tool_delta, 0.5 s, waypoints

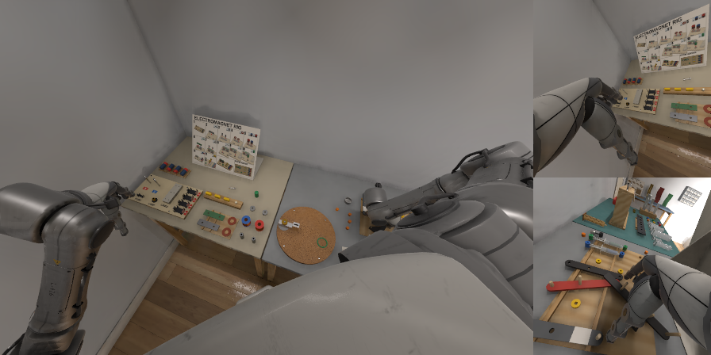R 558 804 370, 12 97 22, 86 1 -51, 74, tips 9 -10 133, 17 112 134, 6 47 80, -11 44 71. L -396 457 234, 0 100 0, 41 0 -91, 104, tips 9 10 133, 25 -112 135, 6 -113 135, -11 -113 131. Base. Head -24 52. Camera 850, 0 79 61, 100 0 0

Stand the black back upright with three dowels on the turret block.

R496508484492500512499t500500499i500500500m500500500r500500500 L500500500 B500500500
